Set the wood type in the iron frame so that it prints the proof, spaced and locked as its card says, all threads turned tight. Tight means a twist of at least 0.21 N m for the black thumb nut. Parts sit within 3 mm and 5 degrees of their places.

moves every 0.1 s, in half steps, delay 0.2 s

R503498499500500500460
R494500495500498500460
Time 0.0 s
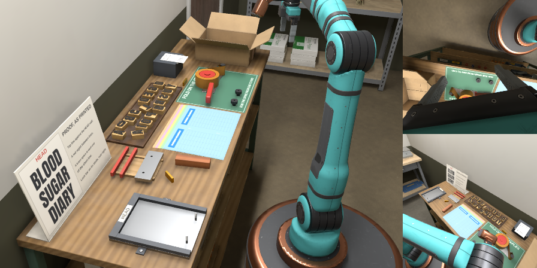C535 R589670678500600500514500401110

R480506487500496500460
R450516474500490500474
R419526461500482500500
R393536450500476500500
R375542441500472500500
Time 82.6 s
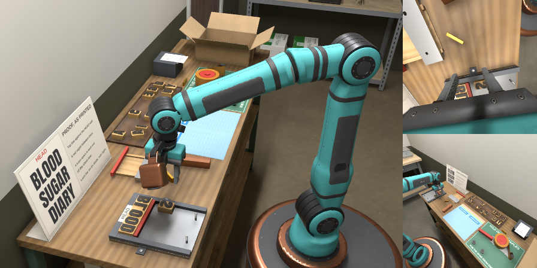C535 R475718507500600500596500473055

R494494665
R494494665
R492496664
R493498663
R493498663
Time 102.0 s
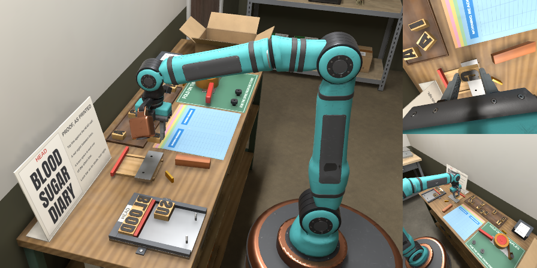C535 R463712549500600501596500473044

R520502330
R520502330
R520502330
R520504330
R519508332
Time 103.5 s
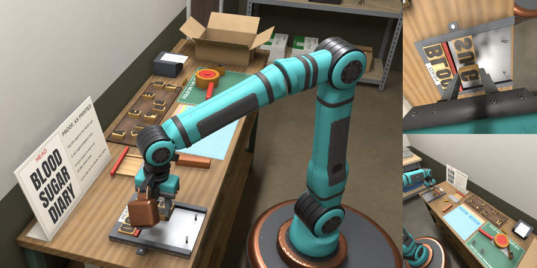C535 R472720471500600500596500474044

hold
hold
hold
R501498503
R502498505
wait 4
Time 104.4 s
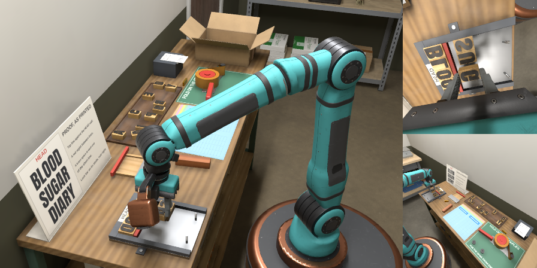C535 R472721472500600500596500474044

R502502501
R502508501
R502520501
R502530501
R502534501
R502530501
R503520504
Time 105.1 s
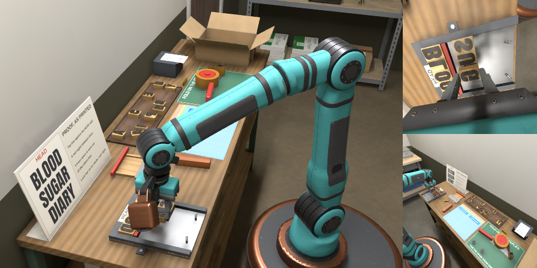C535 R472724472500600500596500474044

R504512506
hold
hold
hold
R503500504502500501510
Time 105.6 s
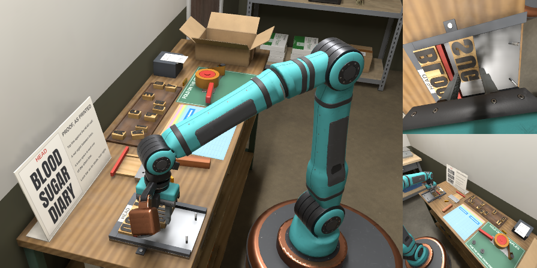C535 R472729472500600499596500474044

R503500504502500501504
hold
hold
hold
R502492501
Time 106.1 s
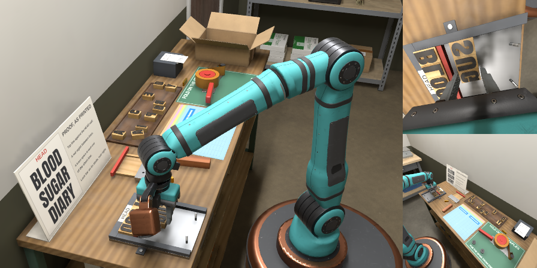C535 R472729473500600500596500473048

R502486501
R502474501
R500462504
R496452525500496500500
R490448551500494500506
R478454590500488500500
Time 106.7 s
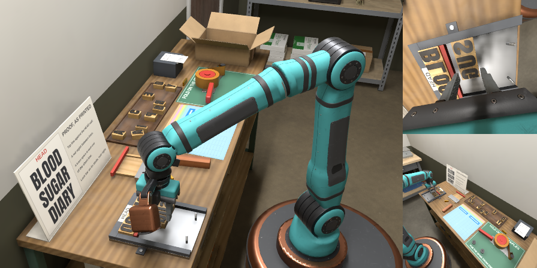C535 R472725473500600500596500474048

R471466622500484500500
R465478644500480500500
R463486652500480500500
R462490653501480498500
R462494653501480498500
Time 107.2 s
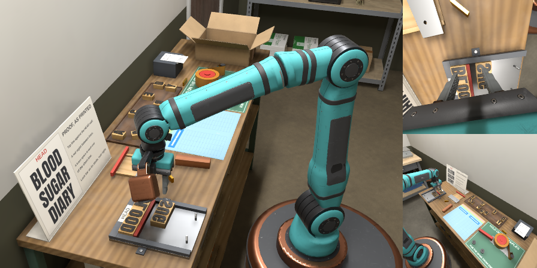C535 R467717494500600500599500484054

R461496655503480499500
R461498655502480501500
R463498656502480501500
R462498653502480501500
R462500653502480501500
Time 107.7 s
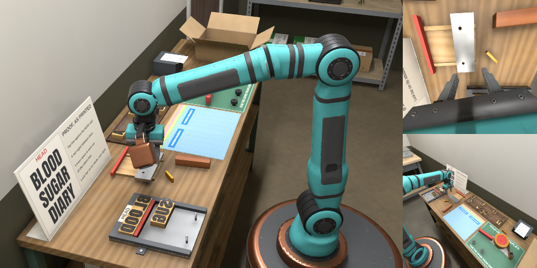C535 R458716526500600499600500499054

R462504653502480501500
R462506653502480501500
R463508652503480499500
R465514644503480499500
R468522628503482499500
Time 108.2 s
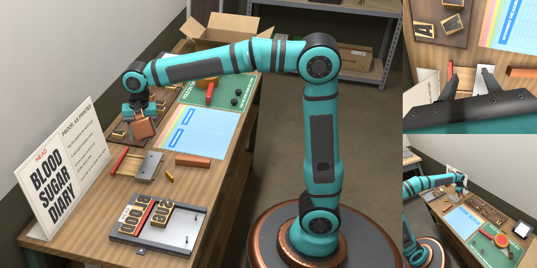C535 R449717559500600499599500513054

R478530596502486501500
R485534564
R493528532504496502500
R497518514
R501506503
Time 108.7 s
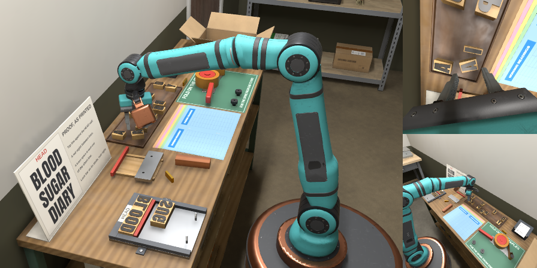C535 R443723581500600499597500524054

hold
R501500498500500500500
hold
hold
hold
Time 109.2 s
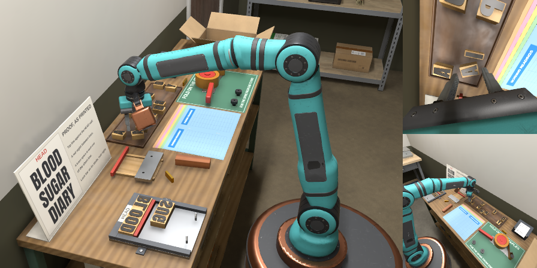C535 R443725582500600500597500524054

hold
hold
hold
R502496496
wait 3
R504504497
R504514497
R502520496
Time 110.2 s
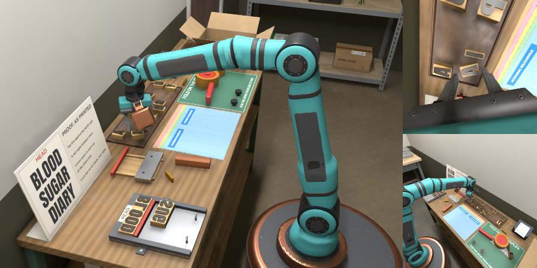C535 R443725582500600500597500524054

R501522498
R501518498
R503514499
hold
R503502499500500500479
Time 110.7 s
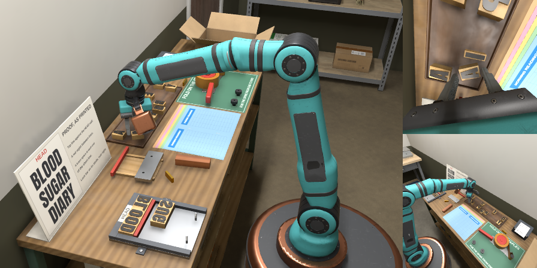C535 R443729582500600500597500524054

hold
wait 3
R501490498
R501478498
R501460498
R503446495
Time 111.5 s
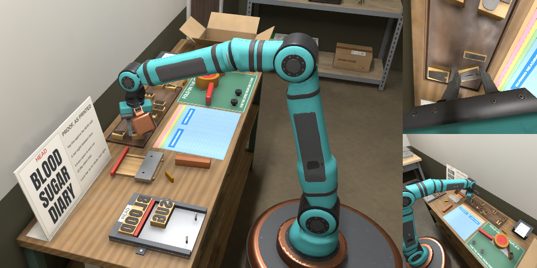C535 R443730582500600500597500524044

R507432477500502500500
R513426448500506500500
R523434406500512500500
R530452372500516500500
R536470347500518500500
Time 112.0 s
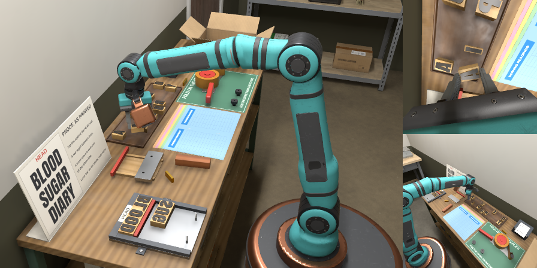C535 R444719579500600500597500523044

R538482338500520500500
R539488336499520502500
R539494336497520501500
R538496335497520501500
R538498335498520499500
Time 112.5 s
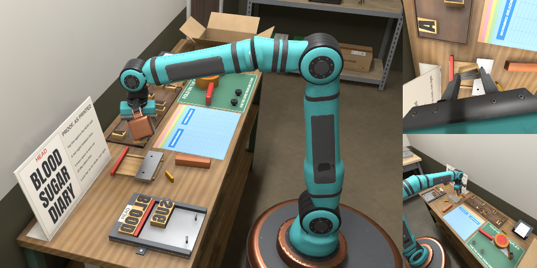C535 R451712549500600501600500510044

R538498335498520499500
R539500336498520499500
R538500338497520501500
R538502338497520501500
R537504337497520501500
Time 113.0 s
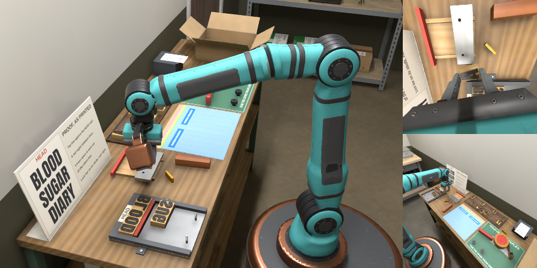C535 R459712511500600501600500493044

R538508338497520501500
R535514345497518501500
R534522360498518499500
R526532392498514499500
R518538426
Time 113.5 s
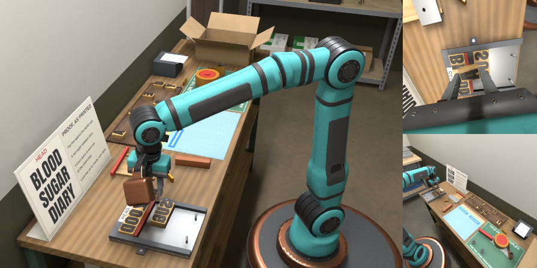C535 R467713480500600501598500480044

R510532463
R504520484499502502500
hold
R502500501
hold
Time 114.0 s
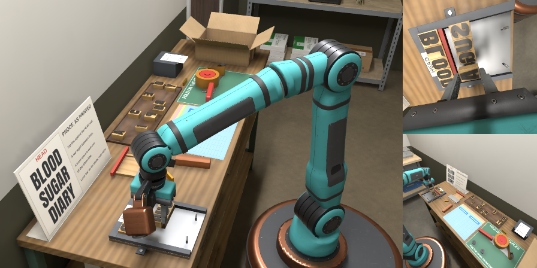C535 R470720465500600500597500474044

R502498501
hold
hold
hold
R501498503
R500498504
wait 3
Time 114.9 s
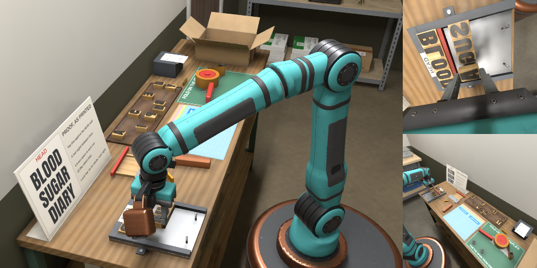C535 R470721465500600500596501474044

R502502501
R500508500
R501520498
R500530500
R502534501
R503530504
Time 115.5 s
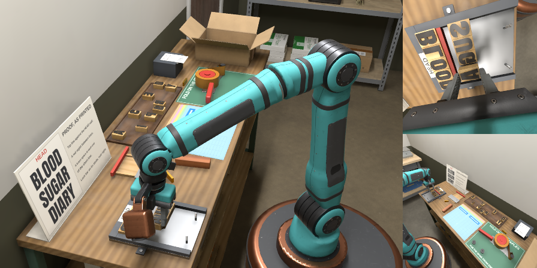C535 R470723464500600500596501474044

R503520504
R504510506
R504504506
hold
R503500504
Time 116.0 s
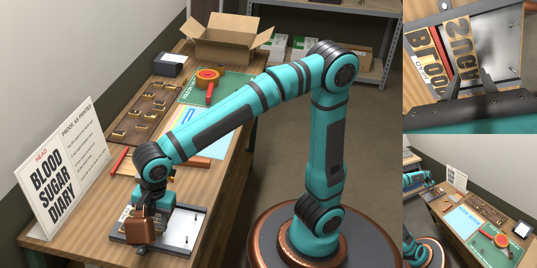C535 R470728465499600500596501474044

hold
hold
R503500504501500498510
R503500504501500498504
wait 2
R502494501
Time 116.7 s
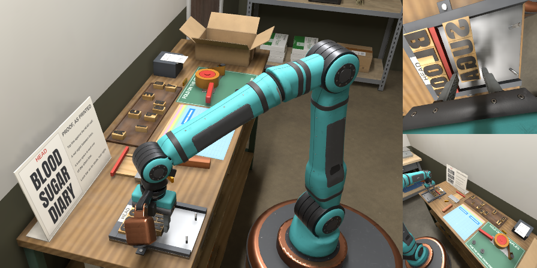C535 R470729465500600500596500474053

R502490501
R502480501
R502468501
R501458516
R499452542
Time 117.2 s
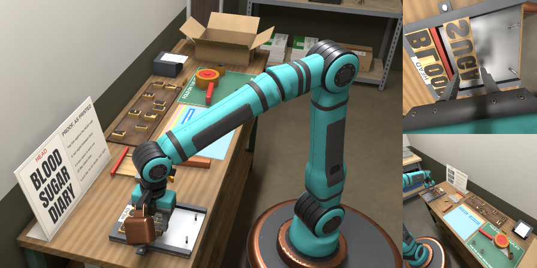C535 R470728465500600500596500474048

R497454580499500502507
R495462619
R494472643
R491480657
R491486662
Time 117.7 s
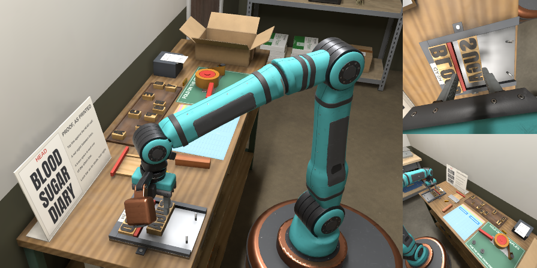C535 R470719476500600500596500474055

R493490663
R493494663
R493494663
R491496662
R493496663
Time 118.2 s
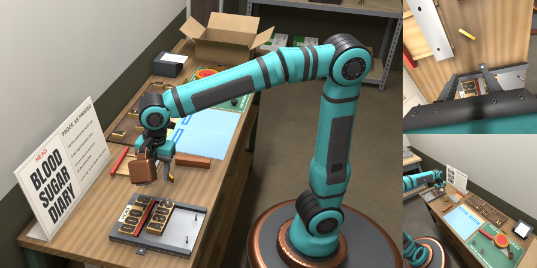C535 R467716509499600499596500474055

R493496663
R492498664
R490498664
R491500662
R491500662
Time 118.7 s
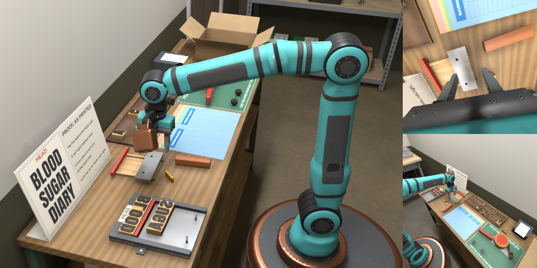C535 R465716543499600499597500474055

R493500663
R493502663
R493500663
R491502662
R491502662
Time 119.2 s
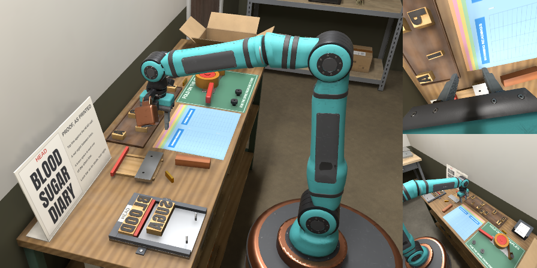C535 R463716577499600499597500474055

R491506662
R491506662
R492512656
R492518647
R494524621
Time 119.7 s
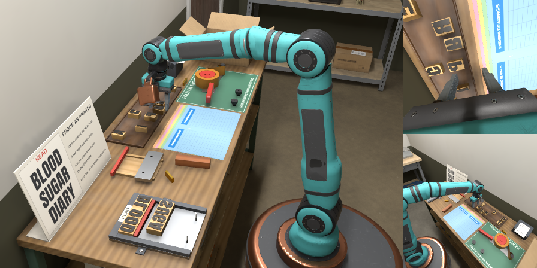C535 R461717612499600499596500474055

R496530590
R499528555
R499520529
R499510511
R500504500
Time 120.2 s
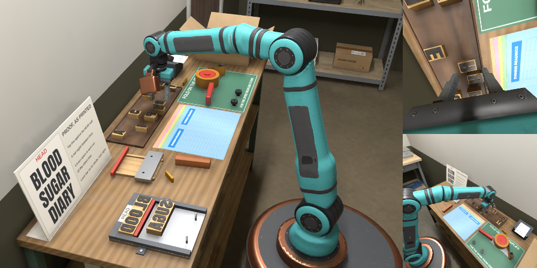C535 R459723636500600499596500474055

hold
hold
hold
hold
hold
hold
